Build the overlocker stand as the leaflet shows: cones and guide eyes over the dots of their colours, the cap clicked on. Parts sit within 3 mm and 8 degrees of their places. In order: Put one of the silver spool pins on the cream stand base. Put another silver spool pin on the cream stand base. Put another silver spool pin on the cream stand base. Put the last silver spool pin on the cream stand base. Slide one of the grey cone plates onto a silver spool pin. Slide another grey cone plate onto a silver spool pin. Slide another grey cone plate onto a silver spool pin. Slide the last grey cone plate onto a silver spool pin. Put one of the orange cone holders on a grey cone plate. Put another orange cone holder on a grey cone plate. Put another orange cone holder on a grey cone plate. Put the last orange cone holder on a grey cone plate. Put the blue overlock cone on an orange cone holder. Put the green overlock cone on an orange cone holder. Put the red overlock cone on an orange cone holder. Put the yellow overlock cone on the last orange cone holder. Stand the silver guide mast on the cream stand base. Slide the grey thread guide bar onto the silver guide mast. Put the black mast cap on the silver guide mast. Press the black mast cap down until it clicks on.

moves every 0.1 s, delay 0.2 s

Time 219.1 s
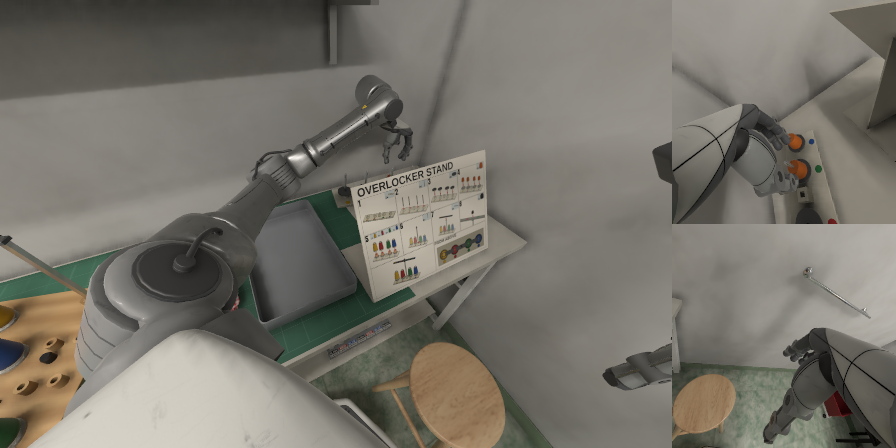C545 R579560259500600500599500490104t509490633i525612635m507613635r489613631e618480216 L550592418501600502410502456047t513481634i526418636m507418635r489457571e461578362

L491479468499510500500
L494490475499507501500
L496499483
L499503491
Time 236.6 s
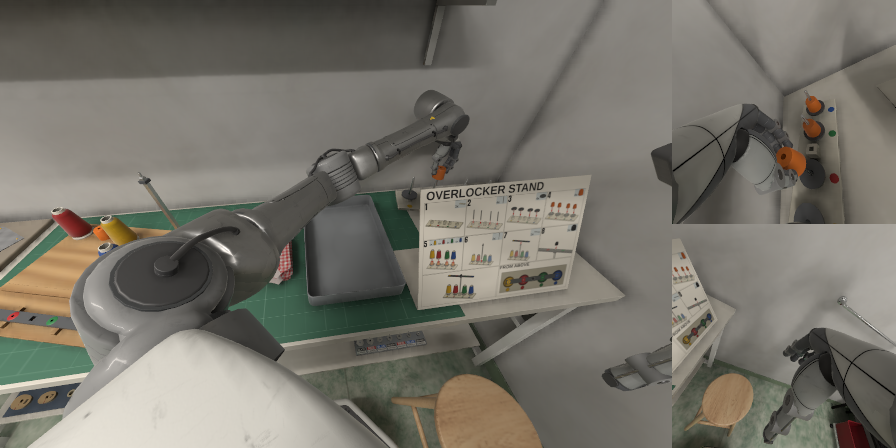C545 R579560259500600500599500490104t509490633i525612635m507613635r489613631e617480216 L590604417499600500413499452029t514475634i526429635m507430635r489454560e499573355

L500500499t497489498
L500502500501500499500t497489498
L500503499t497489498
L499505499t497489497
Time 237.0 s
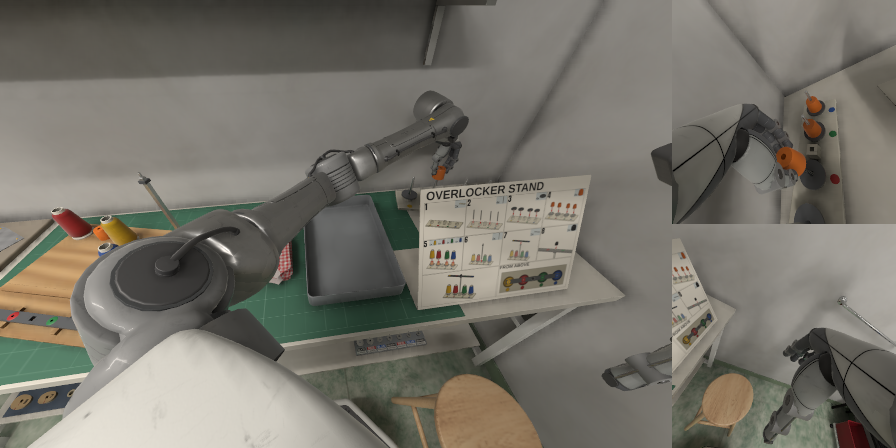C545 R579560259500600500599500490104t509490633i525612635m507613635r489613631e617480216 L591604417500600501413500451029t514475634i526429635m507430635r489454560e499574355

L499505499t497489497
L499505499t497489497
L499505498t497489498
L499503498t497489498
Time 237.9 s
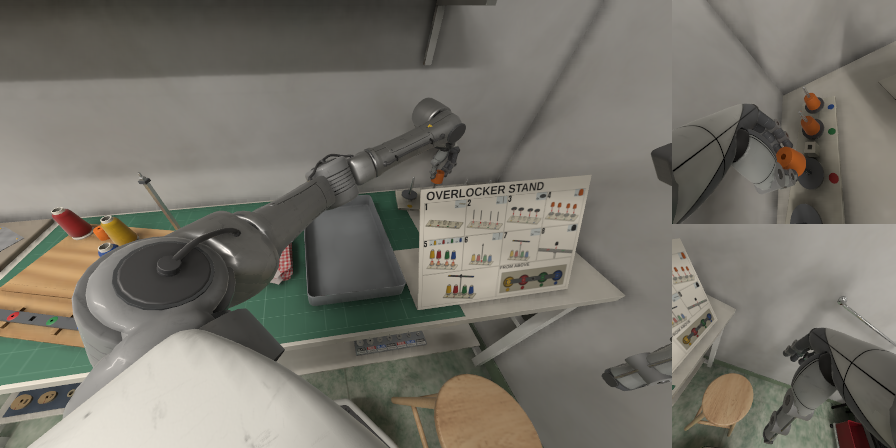C545 R579560259500600500599500490104t509490633i525612635m507613635r489613631e617480216 L591608417501600501413501451029t514474634i526429635m507430635r489454560e498576355

L499500499t498489497
L499504499t498489497
L499510499t498489498
L499517499t498489498
L499523499t498489498
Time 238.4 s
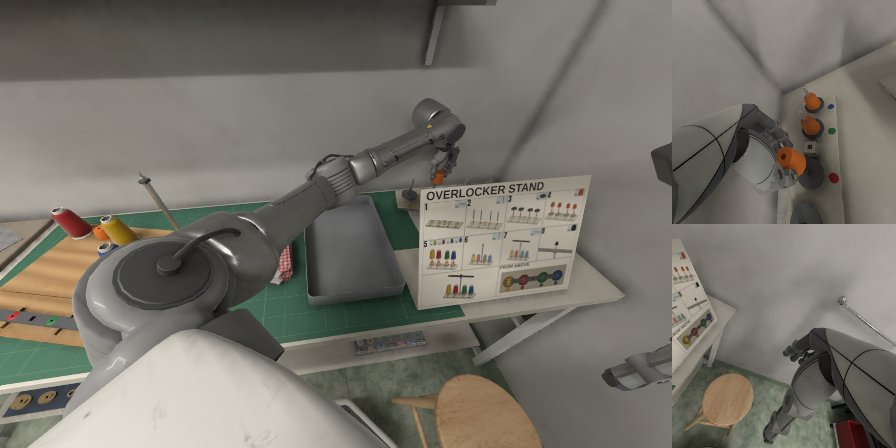C545 R579560259500600500599500490104t509490633i525612635m507613635r489613631e617480216 L591609417501600501413501452029t515474634i526429635m507429635r489454560e498577355

L499526499t498489498
L499524500t498489498
L499516500t498489498
L499510499t498493499i499505499m500501500
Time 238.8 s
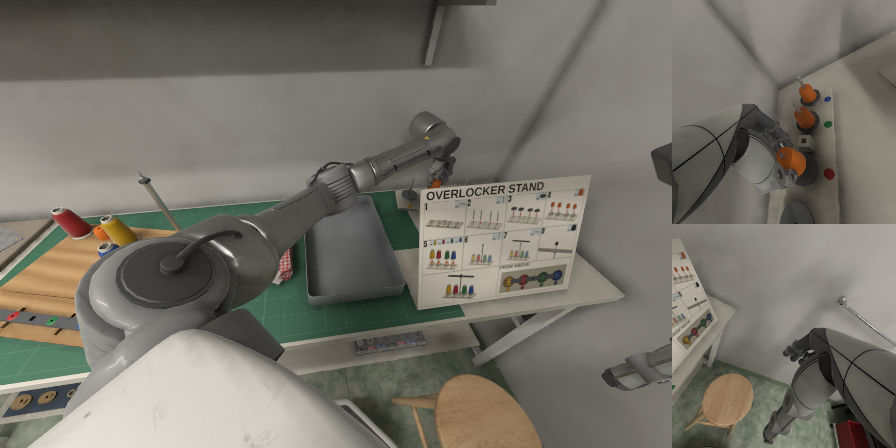C545 R579560259500600500599500490104t509490633i525612635m507613635r489613631e617480216 L591619417500600501413501452029t514474634i526429635m507429635r489454560e498582353

L500505498t500498500i500502500
L500503499t500501500i500499500m500499500
L499500499
Li500499500m500499500
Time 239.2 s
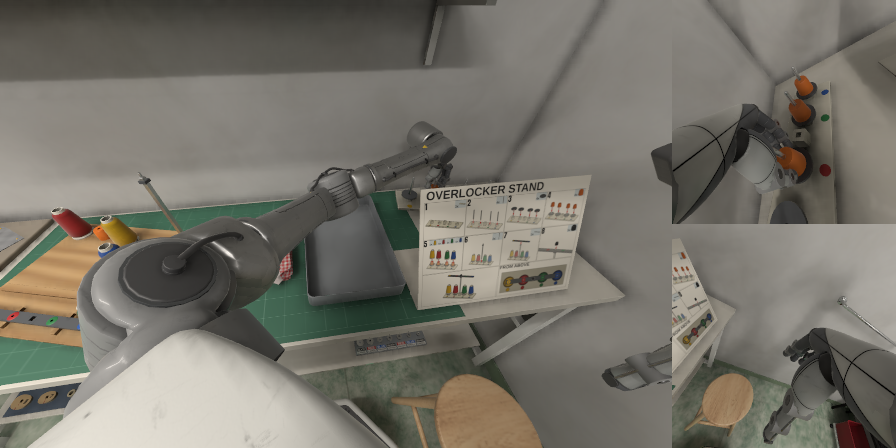C545 R579560259500600500599500490104t509490633i525612635m507613635r489613631e617480216 L591624418501600501413501452030t514475635i527429636m507429635r489454560e499583352

Lt500501500i500499500m500498500
Lt500503500i500496500m500496500
Lt499505500i500493500m500493500r500501504
Lt500503500i499494500r500501506
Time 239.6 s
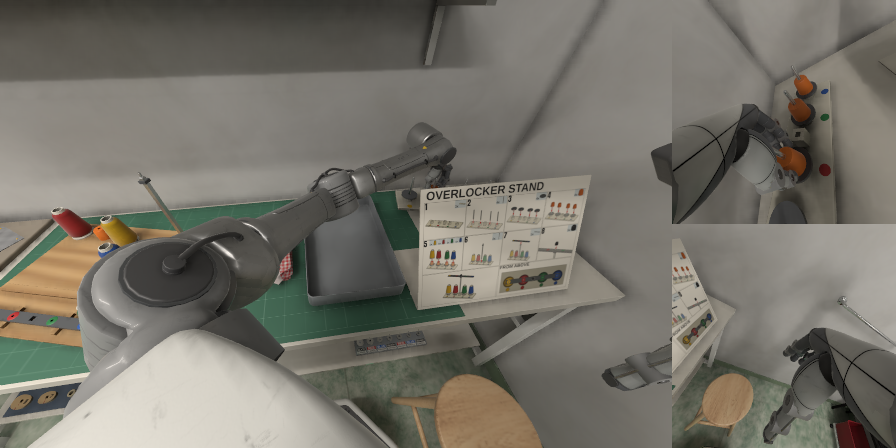C545 R579560259500600500599500490104t509490633i525612635m507613635r489613631e617480216 L591624418501600501413501451033t514476634i527427636m507427635r489454560e499583352

Lt500500499i499497500r500501507
L499497499t500498500r500501506
L499490499r500501505
L499481498t500501500i500498500m500498500r500501503
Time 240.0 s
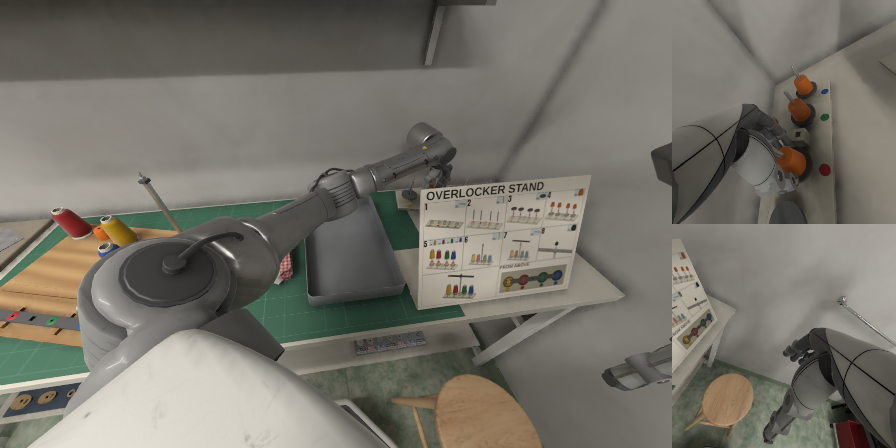C545 R579560259500600500599500490104t509490633i525612635m507613635r489613631e617480216 L591624418501600501413501451042t514479634i526421636m507421635r489455567e499583353

L497470496t500502500i500497500m500497500r500501502
L494461493
L488455489500503500500e486485510
L482455483500507500500t500501500e480486513
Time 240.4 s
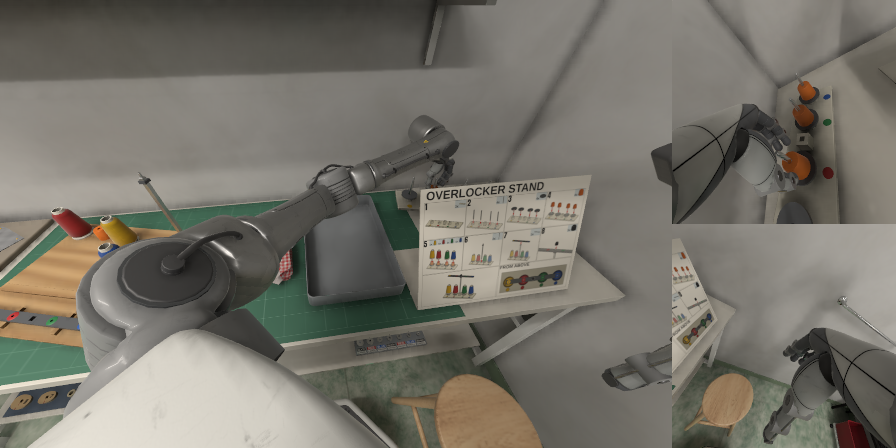C545 R579560259500600500599500490104t509490633i525612635m507613635r489613631e617480216 L590615417501600501413501451045t514480634i526419636m507419635r489457571e496580354

L476458478499510501500
L473462474499512501500
L470465471499514500500
L470468471499515500500
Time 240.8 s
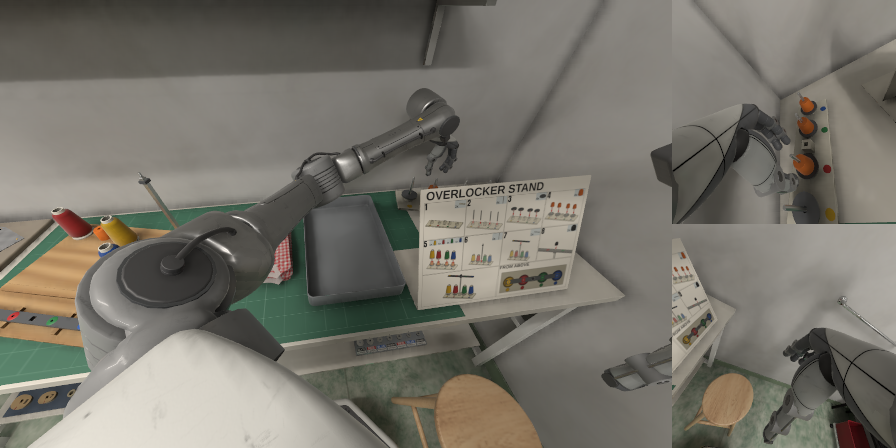C545 R579560259500600500599500490104t509490633i525612635m507613635r489613631e617480216 L582598410500600502408501461046t513480634i526418636m507418635r489457571e485576360

L472473473499514501500
L476481477499511501500
L483492483
L489500488498503500500
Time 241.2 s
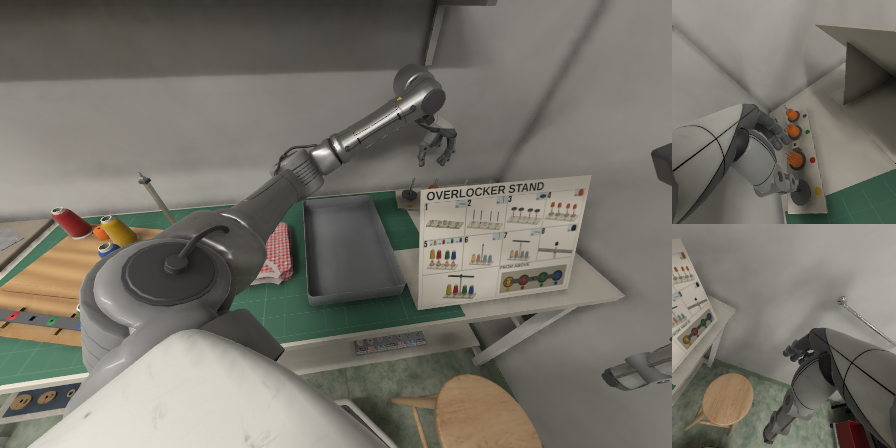C545 R579560259500600500599500490104t509490633i525612635m507613635r489613631e618481216 L571585399501600502402501479047t513481634i526418636m507418635r489457571e474575362

hold
L498500497
hold
L499499499
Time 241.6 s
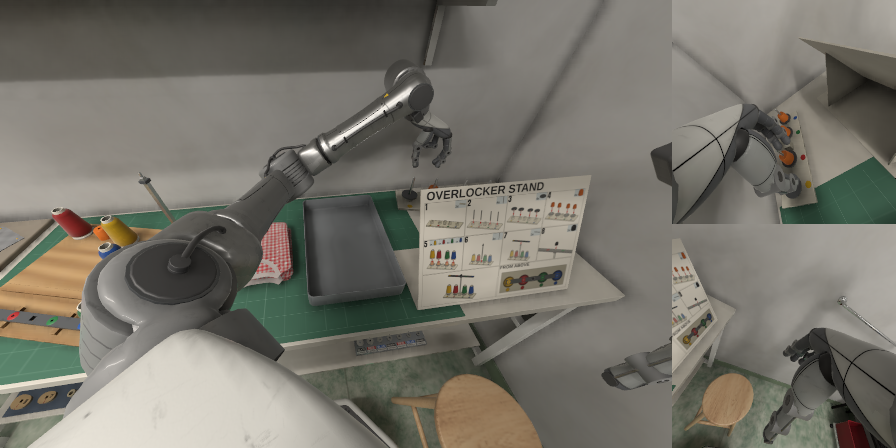C545 R579560259500600500599500490104t509490633i525612635m507613635r489613631e617481216 L567585395501600501401501483047t513481634i526418636m507418635r489457571e471576362

B500500501
B497502508
B491505520
B485509535
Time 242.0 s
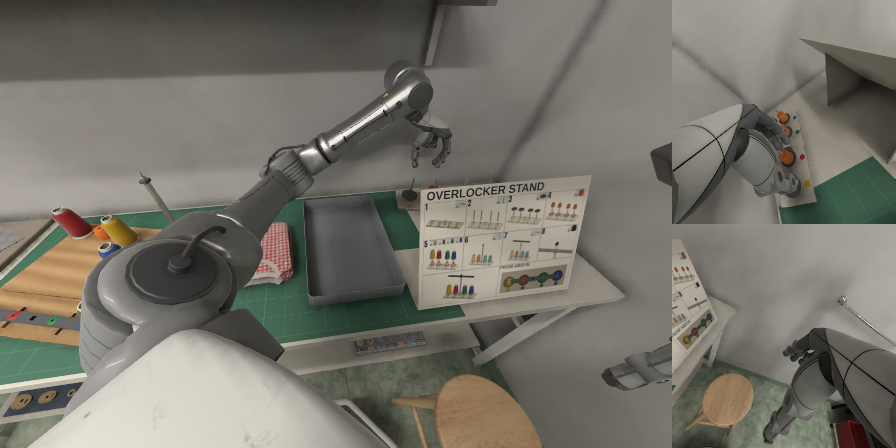C545 R579561259500600500599500490104t509490633i525612635m507613635r489613631e617480216 L567585395501600501401501483047t513481634i526418636m507418635r489457571e470576362

B479512548
B474515559
B470516567
B468517574
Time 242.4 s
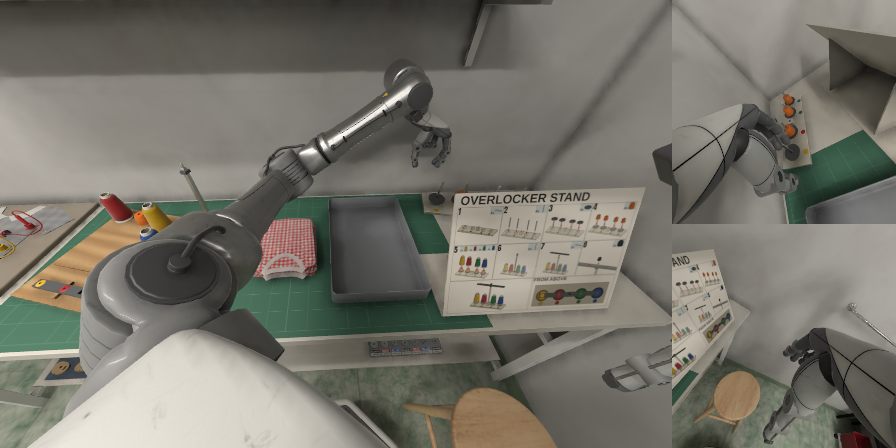C545 R579560258500600500599500490104t509490633i525612635m507613635r489613631e617480215 L566585395500600501401501483047t513481634i526418636m507418635r489457571e470576362

B466518578
B466518578
B467518575
B469517571
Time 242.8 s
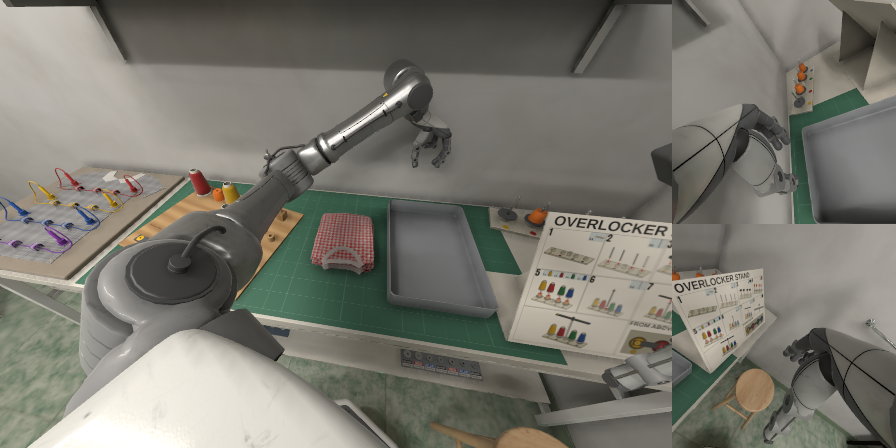C545 R579560259500600500599500490104t509490633i525612635m507613635r489613631e617480215 L567585395501600500401501483047t513481634i526418636m507418635r489457571e471576362

B473515563
B477512554
B482510541
B488507528
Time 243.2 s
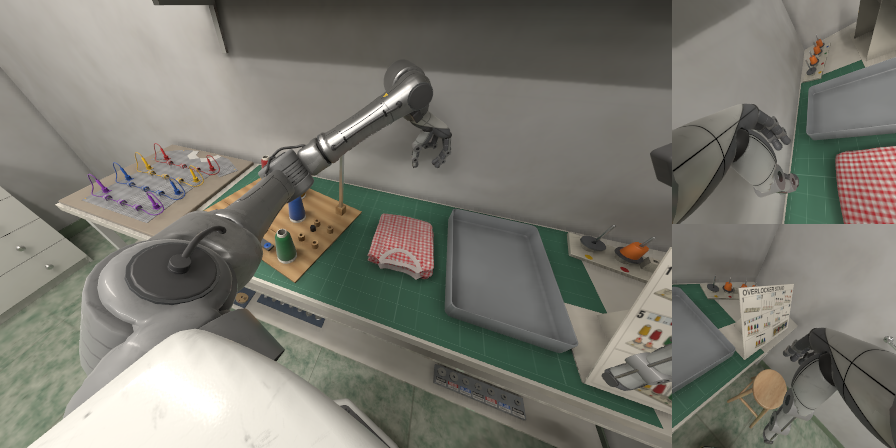C545 R579560259500600500599500490104t509490633i525612635m507613635r489613631e619481215 L567585395501600500401501483047t513481634i526418636m507418635r489457571e472576362

B495503513
hold
hold
hold
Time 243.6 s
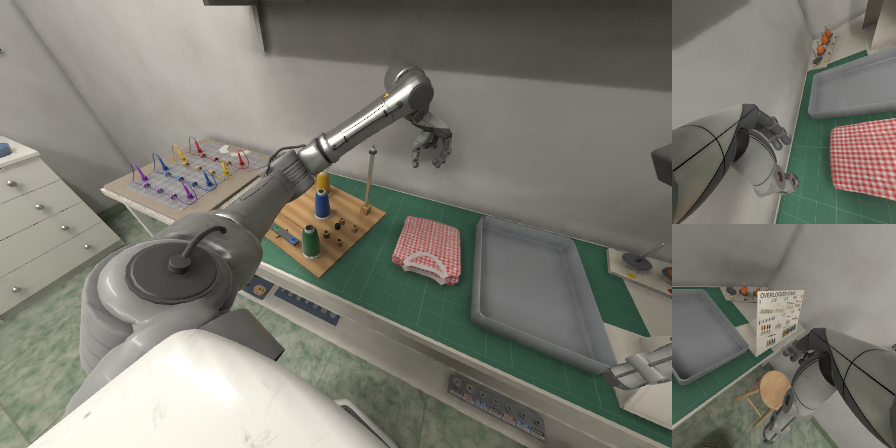C545 R579560259500600500599500490104t509490633i525612635m507613635r489613631e618481216 L567585395501600500401501483047t513481634i526418636m507418635r489457571e472576362

hold
hold
hold
hold
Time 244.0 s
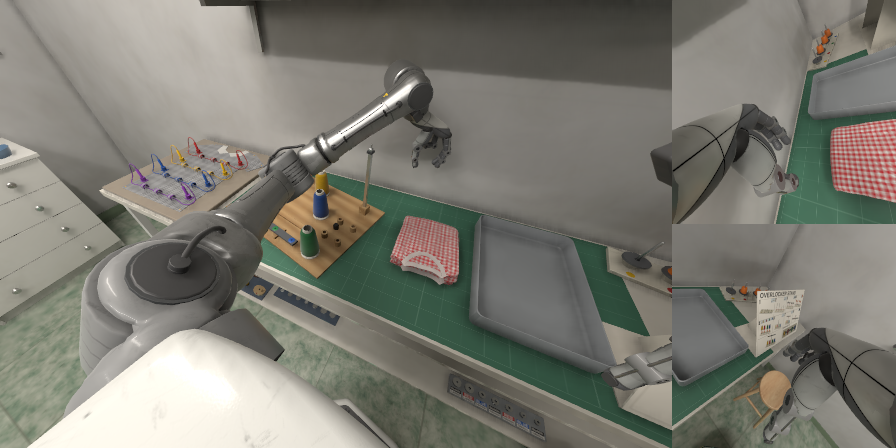C545 R579560259500600500599500490104t509490633i525612635m507613635r489613631e617480216 L567585395501600501401501483047t513481634i526418636m507418635r489457571e471576362

hold
hold
hold
L498490499
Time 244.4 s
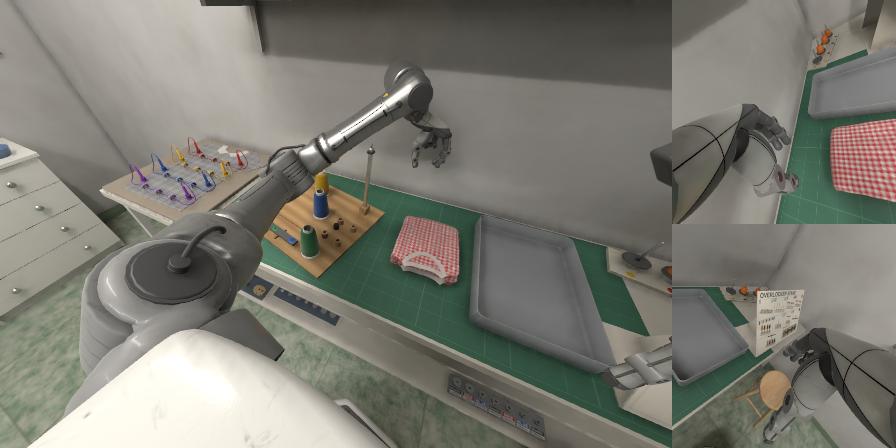C545 R579560259500600500599500490104t509490633i525612635m507613635r489613631e617481216 L567585395501600500401501483047t513481634i526418636m507418635r489457571e471576362

L496482501
L488476505
L479476510500499500500
L467482516
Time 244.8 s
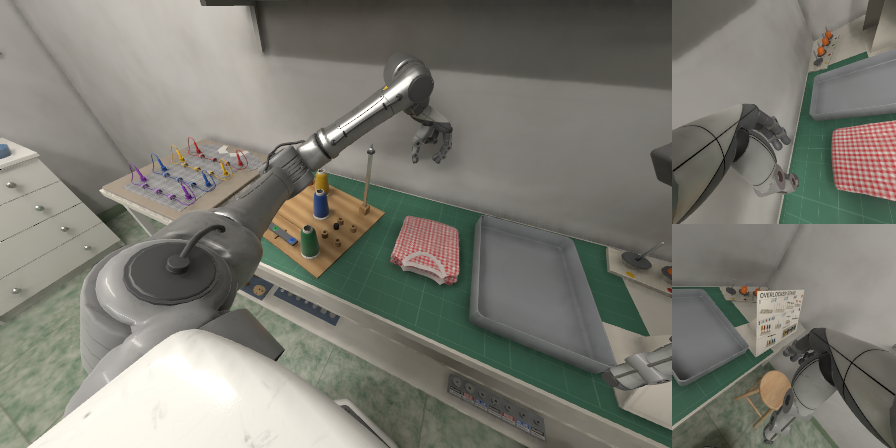C545 R579560259500600500599500490104t509490633i525612635m507613635r489613631e617480216 L565579396501600501401501483047t513481634i526418636m507418635r489457571e470573363

L458492522500498500500
L454502525
L453508525500498500500
L453512524500498501500
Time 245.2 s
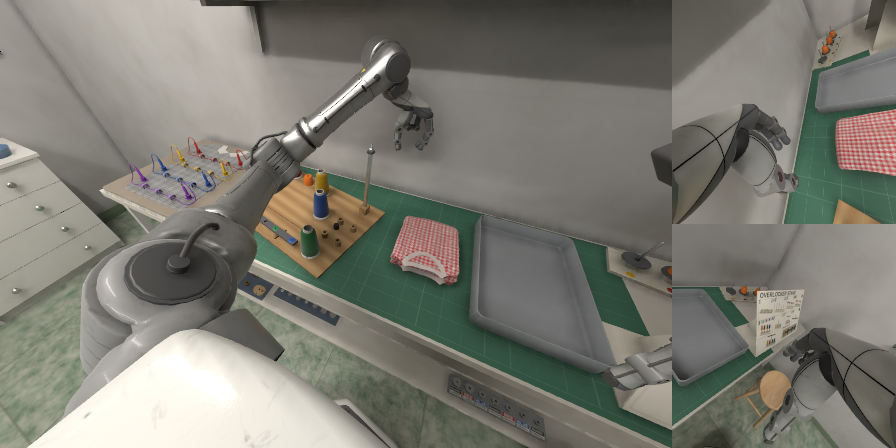C545 R579560259500600500599500490104t509490633i525612635m507613635r489613631e618481216 L549576405501600501402501481047t513481634i526418636m507418635r489457571e460571364

L454514524500498501500
L455515524500498501500
L455517523500498500500
L455518523500498500500
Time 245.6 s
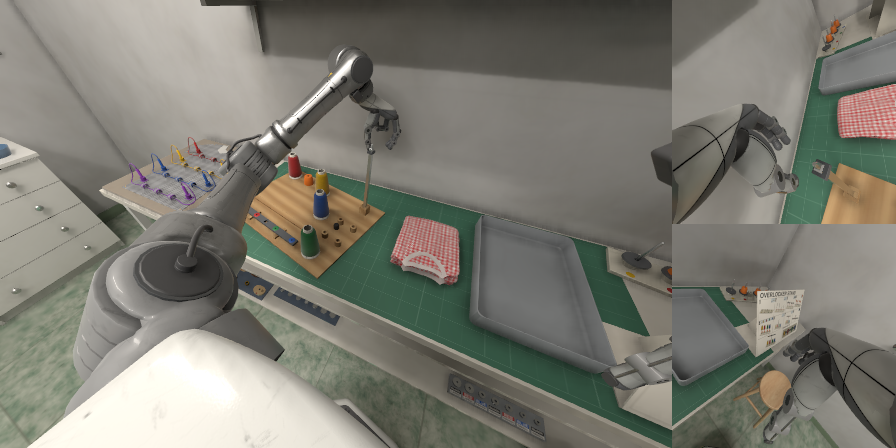C545 R579560259500600500599500490104t509490633i525612635m507613635r489613631e618481216 L530582416501600500402501478047t513481634i526418636m507418635r489457571e446573362

L456519523500498501500
L456520523500498501500
L456520523500498500500
L457521522500498500500
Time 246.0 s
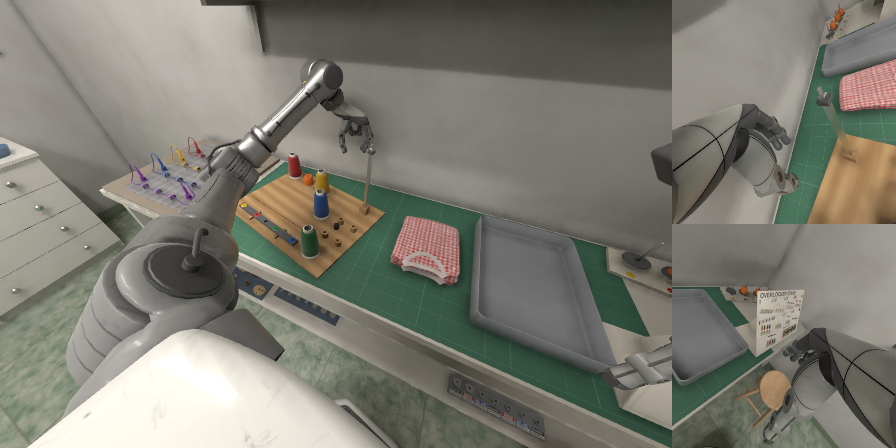C545 R579560259500600500599500490104t509490633i525612635m507613635r489613631e618481215 L511590426501600500403501475047t513481634i526418636m507418635r489457571e436575360

L457521523501498501500
L457523522501498501500
L458524521500498501500
L459526521500498501500
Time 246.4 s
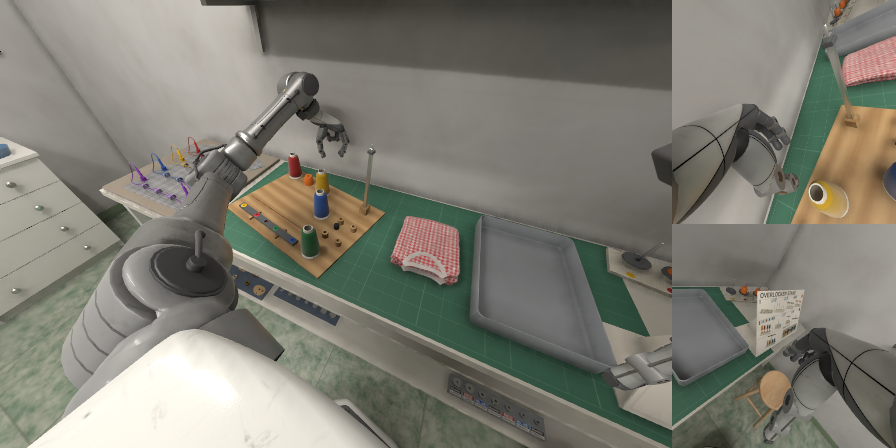C545 R579560259500600500599500490104t509490633i525612635m507613635r489613631e618481215 L493600436501600500404501473047t513481634i526418636m507418635r489457571e430576358

L462528520501498500500
L466532518
L472534514501499501500
L482531508
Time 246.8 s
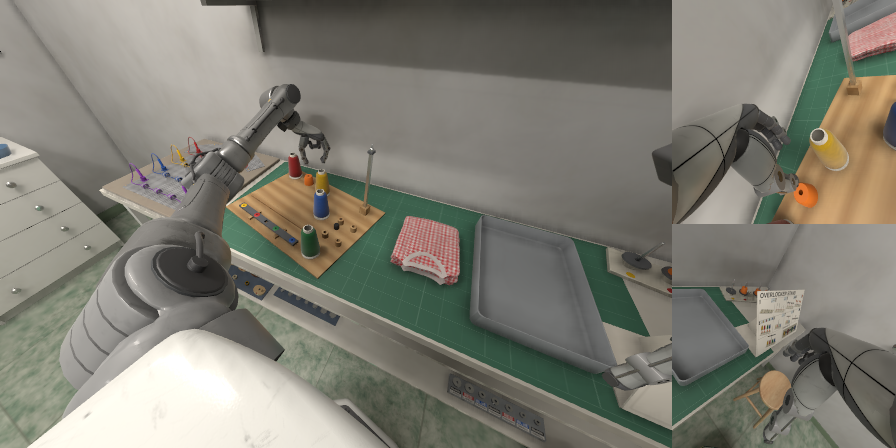C545 R579560259500600500599500490104t509490633i525612635m507613635r489613631e618481215 L477612445501600500404501471047t513481634i526418636m507418635r489457571e430577357

L492525503
L498515500
L500505499
hold
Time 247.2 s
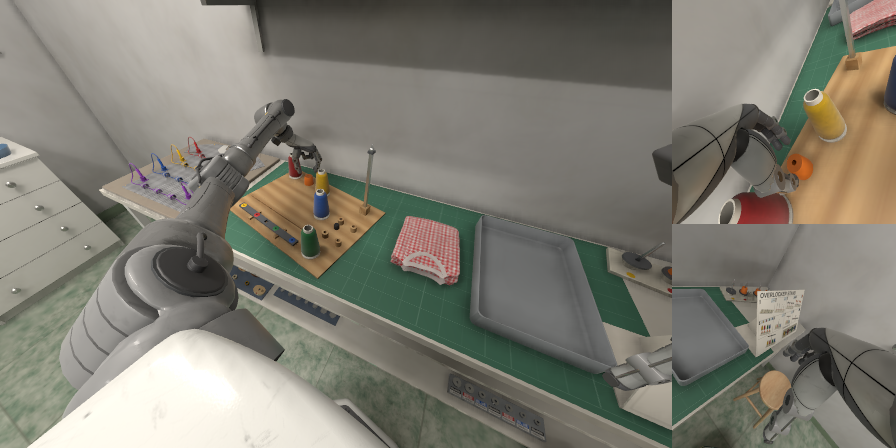C545 R579560259500600500599500490104t509490633i525612635m507613635r489613631e618481215 L472623448500600500405500470047t513481634i526418636m507418635r489457571e432579357

hold
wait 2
L501498497
hold
hold
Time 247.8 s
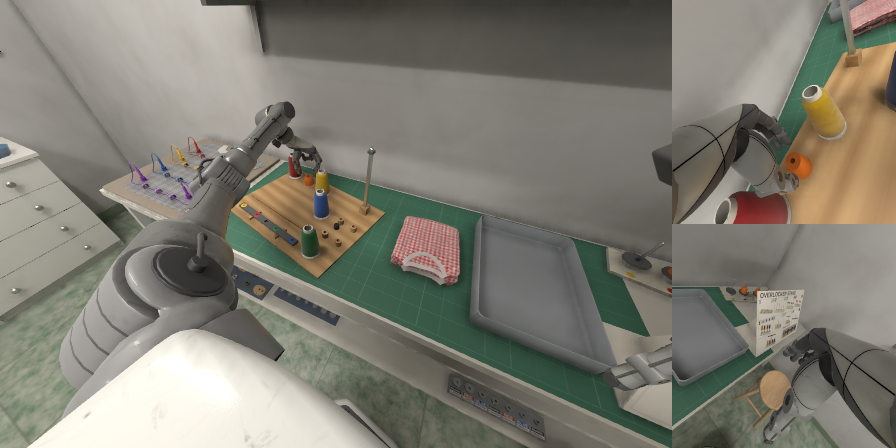C545 R579560259500600500599500490104t509490633i525612635m507613635r489613631e618481215 L472624448500600500405500470047t513481634i526418636m507418635r489457571e432579357

hold
L501506498
L501514498499500500500t500498500i500502500m500502500
L501519499t501495500i500506500m500505500
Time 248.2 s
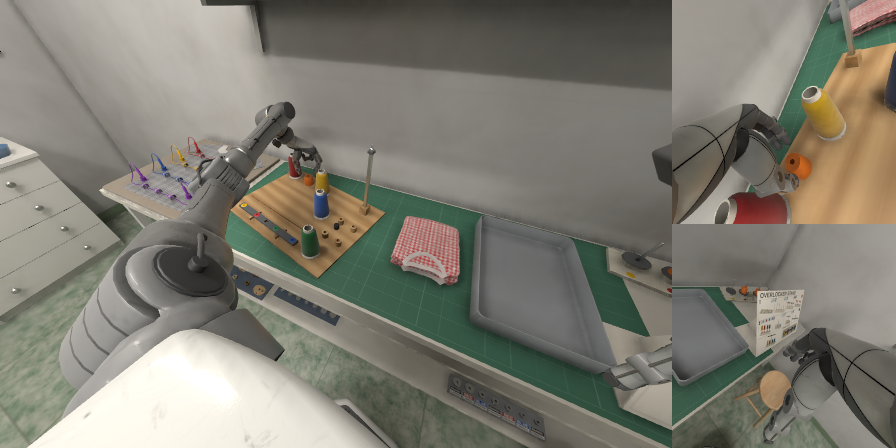C545 R579560259500600500599500490104t509490633i525612635m507613635r489613631e618481215 L472624447500600501405500470047t513481634i526418636m507418635r489457571e432580357

L501517499t501495500m500505500
L500510498t501495500i500506500m500505500
Lt501496500i500506500m500505500
Lt501496500i500506500m500505500
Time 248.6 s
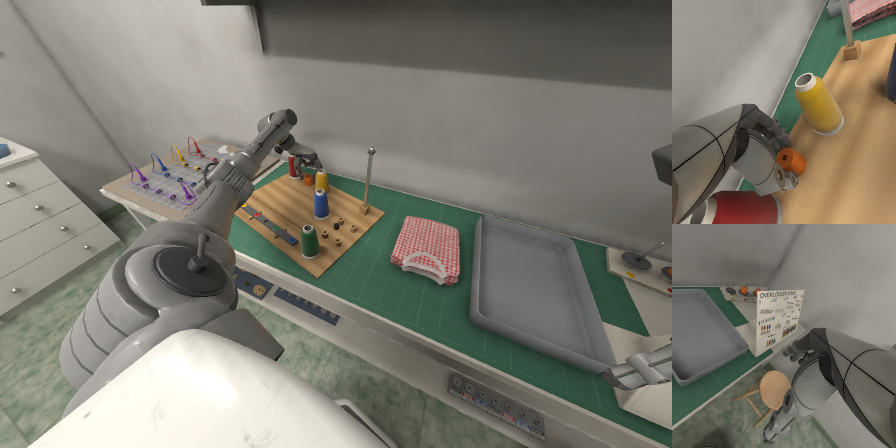C545 R579560259500600500599500490104t509490633i525612635m507613635r489613631e618481215 L472632447500600499405500470037t514476634i526423636m507423635r489457571e434582357

Lt500499500i500506500m500505500
Lt500498499i500502499m500501499
Lt501491498i499503498m499503498r500500499
Lt501485497i499505498m499504498r500500497
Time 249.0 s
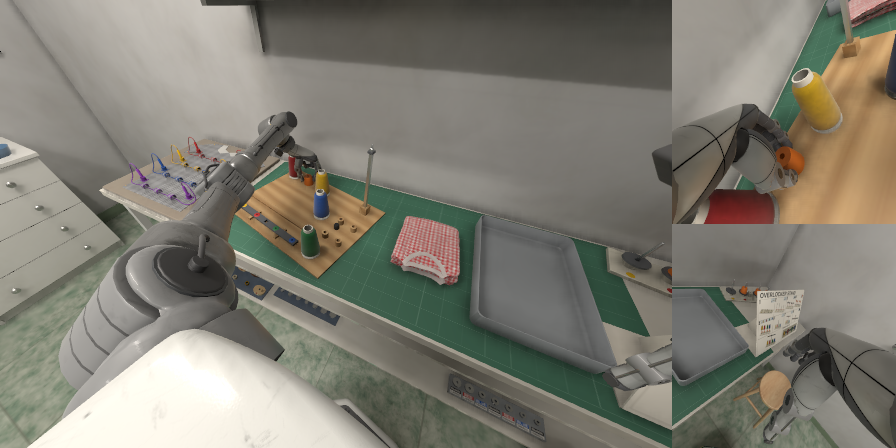C545 R579560259500600500599500490104t509490633i525612635m507613635r489613631e618481215 L472632447500600500405500470031t514475635i526429636m507427636r489457571e434582357

Lt501484496i499507498m499506498
Lt501486497m500506498r500500497
Lt501486497r500500497
Lt501487497m500507498r500500497
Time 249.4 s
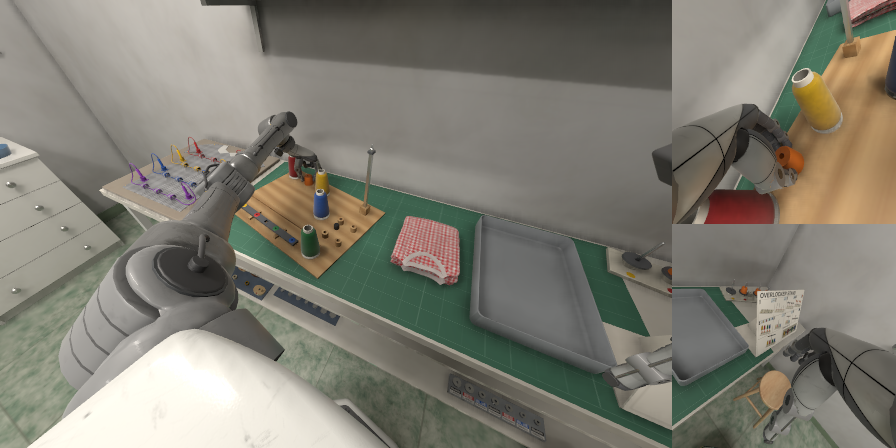C545 R579560259500600500599500490104t509490633i525612635m507613635r489613631e618481215 L472632447500600499405500470029t515473634i526428635m506427635r489457568e434582357

Lt501486497r500500497
L501497498t501486497r500499497
L503490498t501486497r500499497
L508481498t500486497r500499497
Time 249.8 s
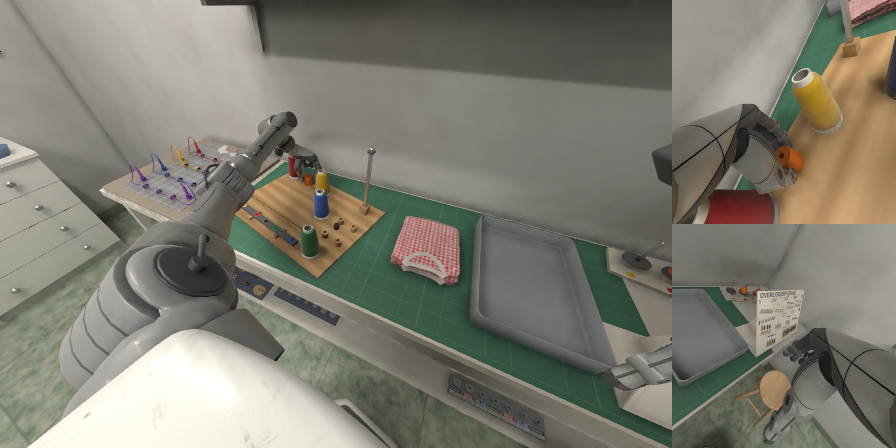C545 R579560259500600500599500490104t509490633i525612635m507613635r489613631e618481215 L472632447500600499405500470029t515473634i526428635m507427635r489457565e434582357

L521475498t500486497r500499498
L535472497500499500500t500486497
L546472495t500486497r500498499
L551473493t500486497
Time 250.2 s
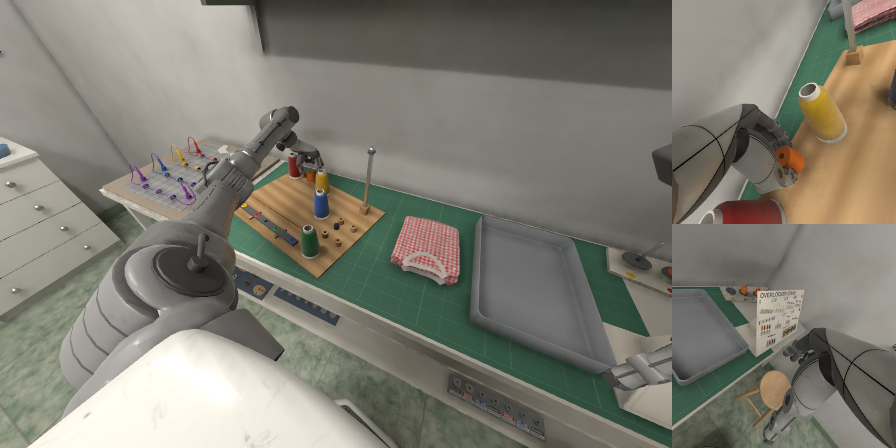C545 R579560259500600500599500490104t509490633i525612635m507613635r489613631e618481215 L478625447500600499405500470029t515473634i526428635m507427635r489455561e436580358

L553474490t500486497
L553475488t500486497e521495504
L552477485t500486497
L551476482501499499500t500486497
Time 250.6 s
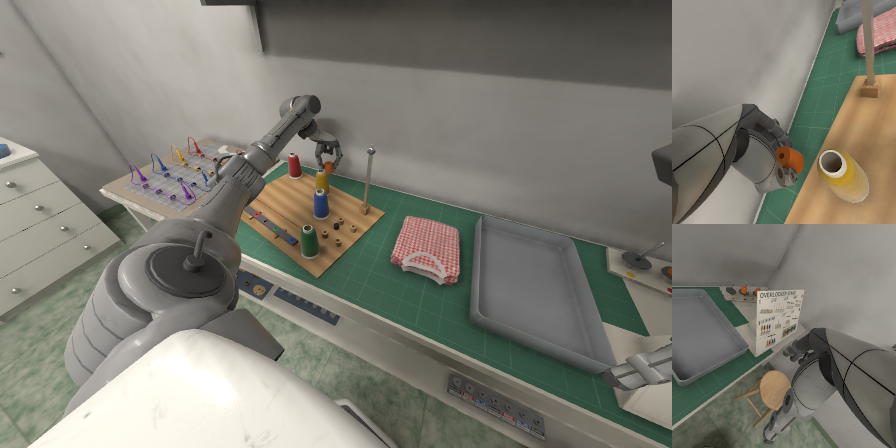C545 R579560259500600500599500490104t509490633i525612635m507613635r489613631e618481215 L499614445500600499405499469029t515473634i526428635m507427635r489453561e444579361

L551477479t500486497
L550478477t500486497
L549478474t500486497
L548478471t500486497
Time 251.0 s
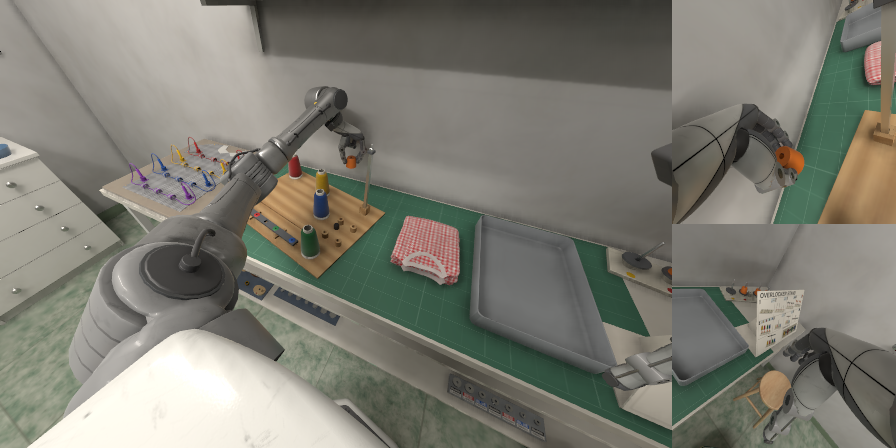C545 R579560259500600500599500490104t509490633i525612635m507613635r489613631e618481215 L520605438500600500405500468029t515473634i526428635m507427635r489453561e452578362

L546478468499499500500t500486497
L543478466t500486497
L541478463t500486496
L540478461t500486496
